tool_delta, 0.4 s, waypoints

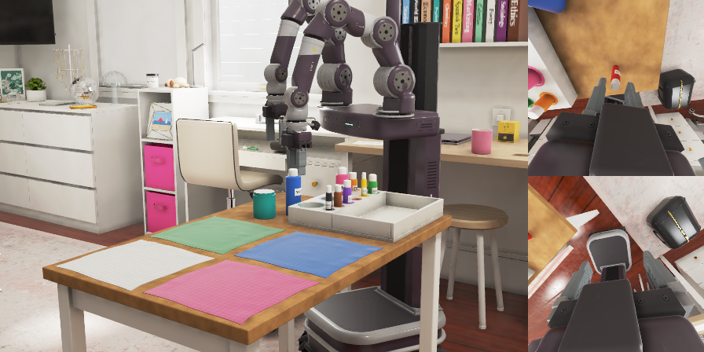R 40 305 2238, 0 100 0, -40 0 92, 94. L 94 367 1975, 0 100 0, -55 0 83, 36. Base. Camera 465, 0 19 98, 100 2 0

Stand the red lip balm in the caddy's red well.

R500500500 L500500529500500500500
